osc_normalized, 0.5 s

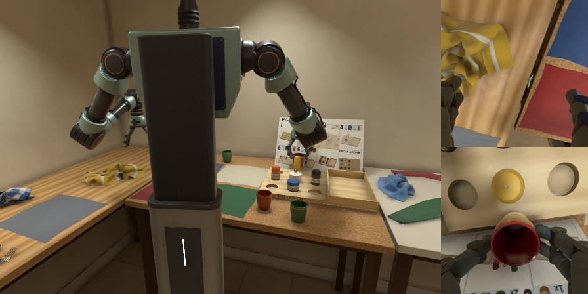R 482 -432 100, 0 -1 -100, 33 94 -1, 49, tips 0 -33 145, 12 33 147, -12 33 146. L 406 357 178, 0 -1 -100, 0 -100 1, 126, tips 0 75 145, 12 -74 147, -12 -74 147. Base. Camera -780 -185 510, 95 11 -28, 11 -99 -2

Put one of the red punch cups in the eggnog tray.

[-0.166, -0.379, -0.002, 0.004, -0.012, -0.148, 0.46, 0.000, 0.000, 0.000, 0.000, 0.000, 0.000, 0.000, 0.000, 0.000, 0.000, 0.000, 0.000, 0.000, 0.000, 0.000, -1.00, 0.000, 0.000, 0.000, 0.000, 0.000, 0.000, 0.000, 0.000, 0.000, 0.000, 0.000, 0.000]
